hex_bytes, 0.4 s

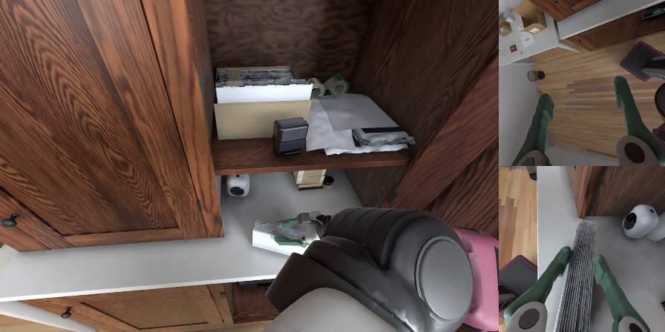R 98 578 307, -75 62 24, 29 -2 96, 36. L -338 109 -170, -34 90 28, 94 30 15, 100. Camera 682, 0 70 71, 100 0 0

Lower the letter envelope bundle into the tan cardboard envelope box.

80E7F67ED800800800C44800800800800800800000
